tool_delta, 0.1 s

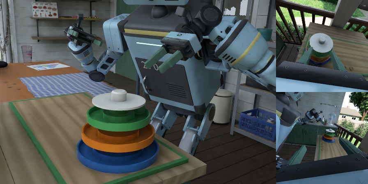R -216 118 1257, 52 7 -85, -78 -37 -50, 110. L 55 136 757, -70 59 -40, -49 0 87, 60. Camera 381, 1 27 96, 100 -4 0

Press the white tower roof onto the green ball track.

done
